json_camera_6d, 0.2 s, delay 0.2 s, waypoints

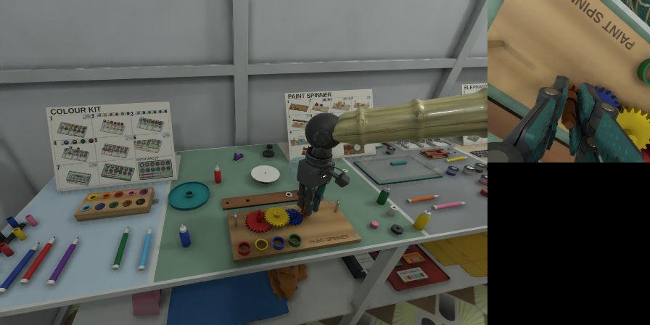R 189 122 619, 0 84 54, -87 27 -42, 13. Base. Camera 1305, 0 -84 -54
{"arm": {"position": [0.189, 0.122, 0.619], "rotation": [0.497, 0.466, -0.731, -0.867, 0.268, -0.419], "gripper": 0.013}, "base": [0.000, 0.000, 0.000]}

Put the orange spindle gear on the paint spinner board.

{"arm": {"position": [0.190, 0.127, 0.623], "rotation": [0.497, 0.464, -0.733, -0.868, 0.269, -0.418], "gripper": 0.000}, "base": [0.000, 0.000, 0.000]}
